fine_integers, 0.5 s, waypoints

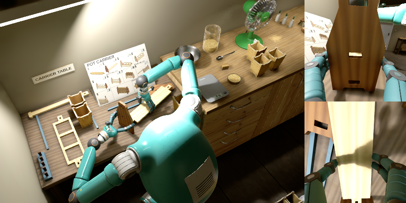R 396 -180 50, -1 -7 -100, -100 -10 2, 78, tips 0 -49 145, 12 45 147, -12 45 146. L 382 6 101, 8 -100 -2, -100 -8 1, 119, tips 0 69 147, 12 -68 147, -12 -68 148. Base. Camera -506 579 1443, 49 -44 -75, -69 -73 -2
39613,-18002,5008,22827,-20677,617,7763,0,-4949,14526,1151,4533,14653,-1152,4514,14626,38187,607,10085,12856,-11741,12543,11944,0,6870,14666,1151,-6789,14740,-1152,-6779,14764,0,0,0

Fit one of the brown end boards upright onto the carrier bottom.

39609,-17296,5090,22721,-20595,713,6269,0,-1910,14051,1151,2040,14335,-1151,2117,14339,38202,613,10067,12871,-11720,12523,10446,0,3883,15054,1152,-4417,15121,-1151,-4409,15146,10,19,2
